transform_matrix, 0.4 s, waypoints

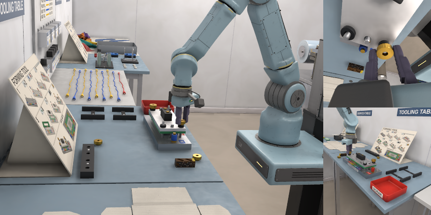R 458 61 89, 0 0 -100, -79 -61 0, 26. Base. Camera 748 1255 480, -18 -94 -27, -98 17 7
matrix: 0.615 -0.789 -0.002 0.458 -0.789 -0.615 0.000 0.061 -0.002 0.002 -1.000 0.089; gripper: 0.026
base: 0.000 0.000 0.000

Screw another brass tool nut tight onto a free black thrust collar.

matrix: -0.258 -0.966 -0.001 0.461 -0.966 0.258 0.003 0.049 -0.003 0.002 -1.000 0.088; gripper: 0.000
